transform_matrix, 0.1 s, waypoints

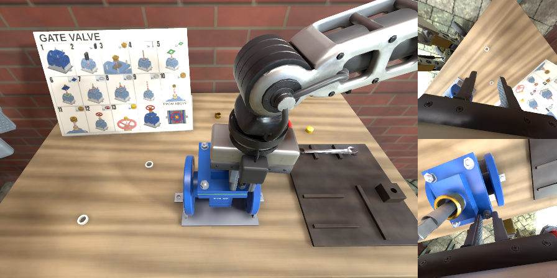R 292 -59 160, 0 0 -100, -7 -100 0, 20. L 301 284 274, 0 0 -100, 87 50 0, 43. Base. Head 0 49. Camera 118 0 475, 66 0 -75, 0 -100 0
right matrix: 0.997 -0.071 -0.002 0.292 -0.071 -0.997 0.002 -0.059 -0.002 -0.001 -1.000 0.160; gripper: 0.020
left matrix: -0.497 0.868 0.002 0.301 0.868 0.497 0.000 0.284 0.000 0.002 -1.000 0.274; gripper: 0.043
base: 0.000 0.000 0.000
head: 0.000 0.849

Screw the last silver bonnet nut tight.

right matrix: 0.665 0.747 -0.002 0.294 0.747 -0.665 -0.002 -0.063 -0.003 -0.001 -1.000 0.160
left matrix: -0.497 0.868 0.002 0.301 0.868 0.497 0.000 0.284 0.000 0.001 -1.000 0.273
head: -0.006 0.848
